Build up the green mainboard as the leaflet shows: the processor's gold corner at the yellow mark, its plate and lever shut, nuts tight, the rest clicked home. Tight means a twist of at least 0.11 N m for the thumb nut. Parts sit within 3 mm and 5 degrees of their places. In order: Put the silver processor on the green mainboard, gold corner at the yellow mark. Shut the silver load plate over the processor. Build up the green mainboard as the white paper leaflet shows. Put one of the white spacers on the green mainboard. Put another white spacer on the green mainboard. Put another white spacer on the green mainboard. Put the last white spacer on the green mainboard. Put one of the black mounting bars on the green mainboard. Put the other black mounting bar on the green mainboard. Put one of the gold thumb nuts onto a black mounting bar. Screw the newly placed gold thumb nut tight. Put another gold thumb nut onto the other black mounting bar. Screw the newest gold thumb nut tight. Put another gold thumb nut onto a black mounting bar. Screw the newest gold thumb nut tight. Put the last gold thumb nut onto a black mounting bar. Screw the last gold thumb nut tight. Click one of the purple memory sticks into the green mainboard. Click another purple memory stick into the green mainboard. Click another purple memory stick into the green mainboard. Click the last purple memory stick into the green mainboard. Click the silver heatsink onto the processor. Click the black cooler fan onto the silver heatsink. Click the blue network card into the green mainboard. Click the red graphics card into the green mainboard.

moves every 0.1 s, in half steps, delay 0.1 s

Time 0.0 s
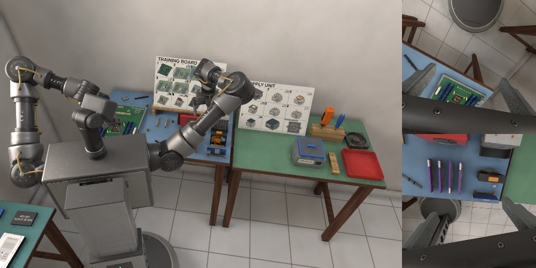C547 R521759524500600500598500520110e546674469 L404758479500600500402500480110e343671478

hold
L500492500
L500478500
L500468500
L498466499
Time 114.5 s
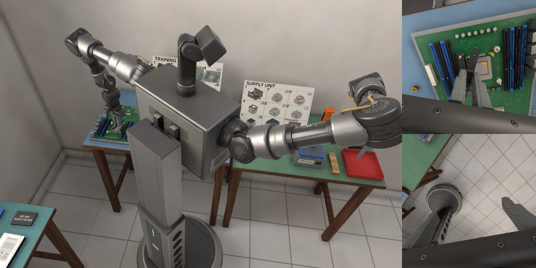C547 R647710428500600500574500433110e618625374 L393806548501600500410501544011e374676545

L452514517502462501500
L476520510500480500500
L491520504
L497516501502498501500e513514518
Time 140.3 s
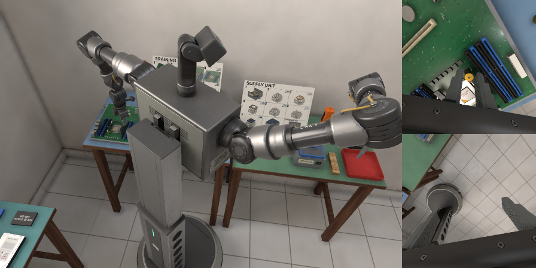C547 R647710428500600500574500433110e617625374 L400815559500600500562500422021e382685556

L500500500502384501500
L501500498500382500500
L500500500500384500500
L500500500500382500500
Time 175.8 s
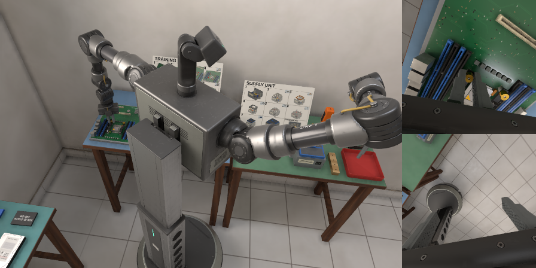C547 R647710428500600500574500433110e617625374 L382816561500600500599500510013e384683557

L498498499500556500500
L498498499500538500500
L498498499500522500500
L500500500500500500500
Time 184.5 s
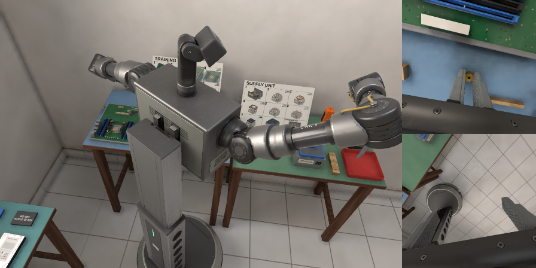C547 R647710428500600500574500433110e617625374 L437824554500600500513500599014e388714555

L496468498500496500500
L483460493500478500500
L468458487500456500500
L451464481498432499500
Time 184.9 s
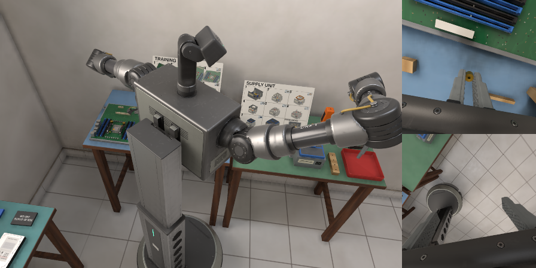C547 R647710428500600500574500433110e617625374 L434817553500600500501500600014e387708556

L440470477498416499500
L434474478500412500500
L433478478500410500500
L432482475500408500500
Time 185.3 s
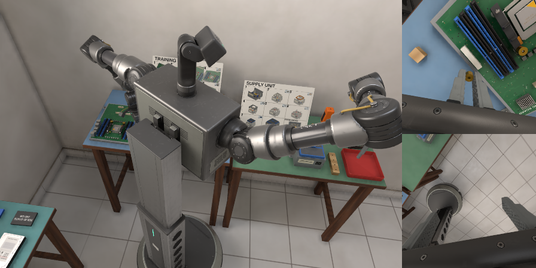C547 R647710428500600500574500433110e617625374 L421811549500600500443500582014e384692557

L434482476501410498500
L435484477501412498500
L437486478500414500500
L444494481500426500500
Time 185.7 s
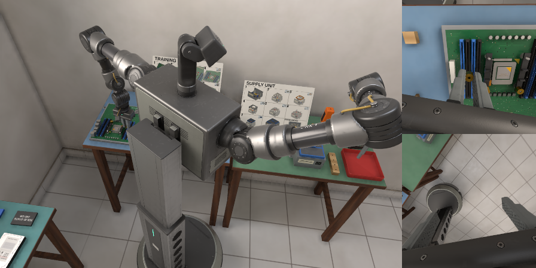C547 R647710428500600500574500433110e617625374 L407807543500600500404500527014e385680559

L456502485500442500500
L471514491500462500500
L485520494500478500500
L493520496
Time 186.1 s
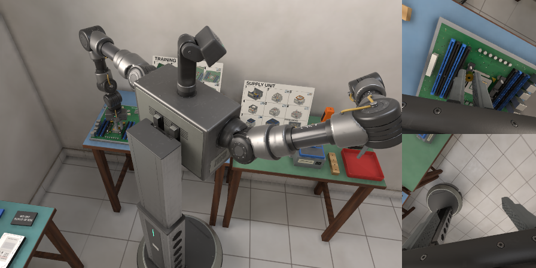C547 R647710428500600500574500433110e617625374 L399808540501600500401501489014e385678559

L499516497
L500510500
L500506500
hold
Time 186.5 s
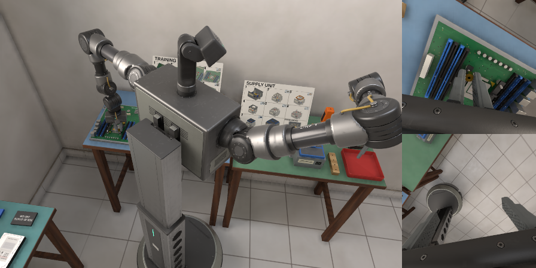C547 R647710428500600500574500433110e617625374 L398811540500600500401500487014e384682558

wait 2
L500500500
L502502501
L502506501
L500508500
L500510500
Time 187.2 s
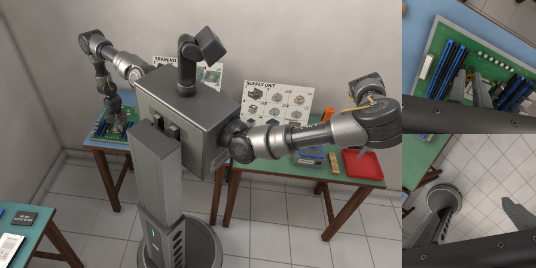C547 R647710428500600500574500433110e617625374 L398812540500600500401500487014e384683558

L499510502
L499510502
L500510500
L501508498
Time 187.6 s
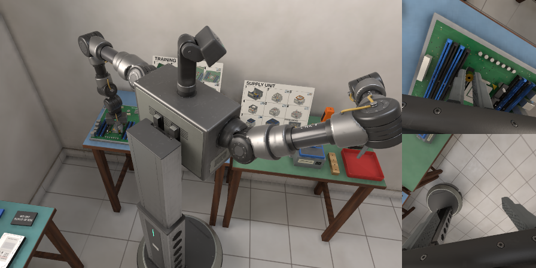C547 R647710428500600500574500433110e617625374 L398815540500600500401500487014e383685557

hold
hold
L500502500500546500500
L501502498500594500500
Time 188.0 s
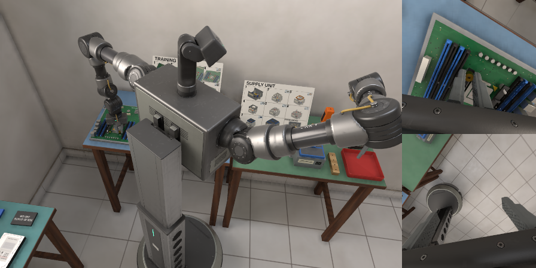C547 R647710428500600500574500433110e617625374 L398815540500600500401500487014e383686557

L501502498500612500500
L498502499500614500500
L498502499500616500500
L498502499500614500500
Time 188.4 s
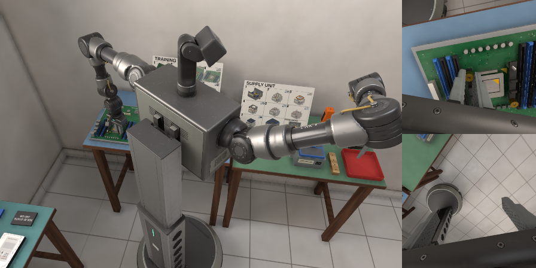C547 R647710428500600500574500433110e617625374 L398815540500600500420500560014e383686557

L498502499500616500500
L498502499500616500500
L498502499500616500500
L498502499500614500500
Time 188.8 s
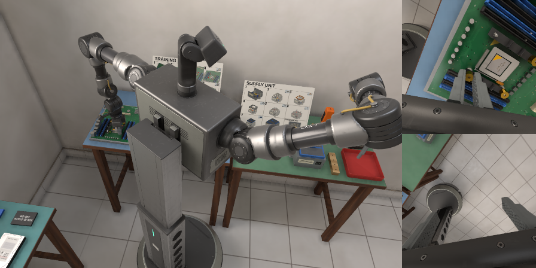C547 R647710428500600500574500433110e617625374 L398815540500600500503500600014e383686557

L497502501500616500500
L499502502500616500500
L499502502500616500500
L499502502500612500500
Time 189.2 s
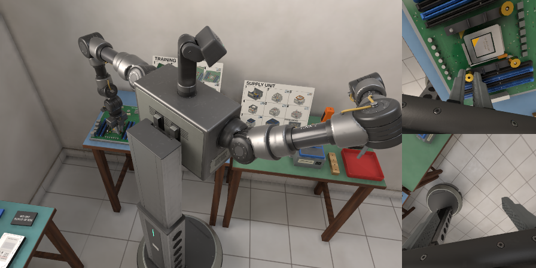C547 R647710428500600500574500433110e617625374 L398815540500600500572500570013e383686557

L499502502500614500500
L499502502500616500500
L499502502500616500500
L499502502501614498500
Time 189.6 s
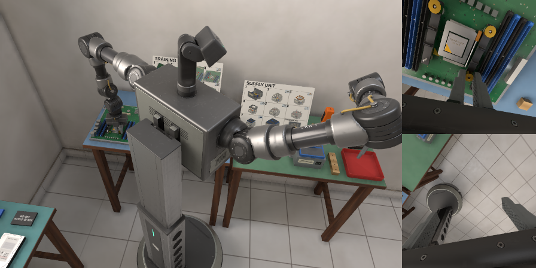C547 R647710428500600500574500433110e617625374 L398815540500600499600500492013e383686557

L499502502501614498500
L500502500500614500500
L502502501500614500500
L502502501500614500500
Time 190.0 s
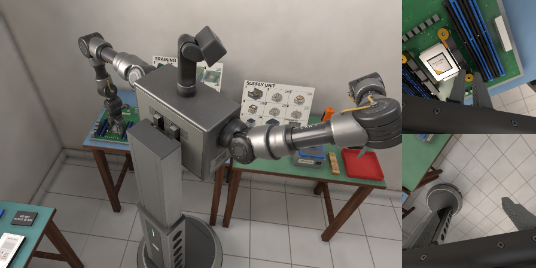C547 R647710428500600500574500433110e617625374 L398815540500600500559500419013e383686557

L502502501500614500500
L502502501498606499510
L502502501498566499508
L500500500500524500500
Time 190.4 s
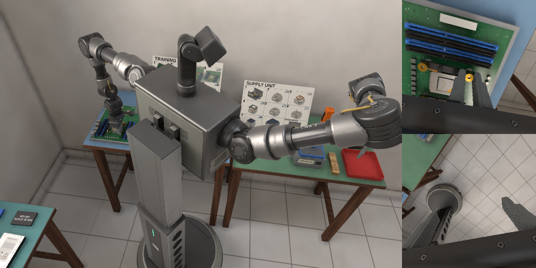C547 R647710428500600500574500433110e617625374 L398816540500600500480500402016e383686557

hold
L500500500500492500500
L500500500500450500500
L500500500500406500500
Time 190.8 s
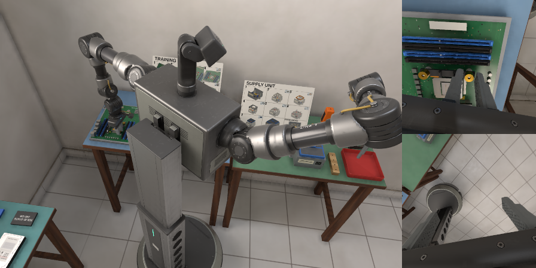C547 R647710428500600500574500433110e617625374 L398816540500600500472500404021e383686557

L500500500500386500500
L500500500500384500500
L500500500502384501500
L500500500502382501500
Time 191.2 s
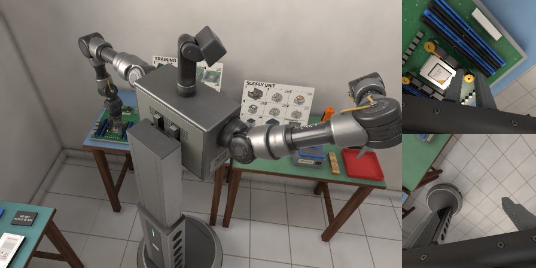C547 R647710428500600500574500433110e617625374 L398816540500600499547500412021e383686557

L500500500500382500500
L500500500500384500500
L500500500500384500500
L500500500500384500500
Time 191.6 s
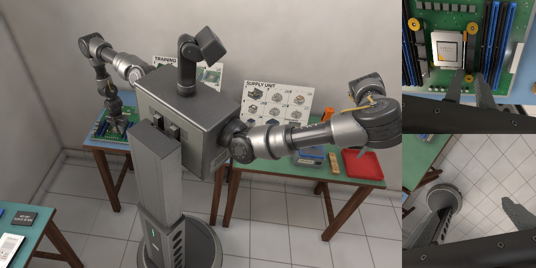C547 R647710428500600500574500433110e617625374 L398816540500600500598500482021e383686557

L500500500502384501500
L500500500502382501500
L500500500500382500500
L500500500500382500500
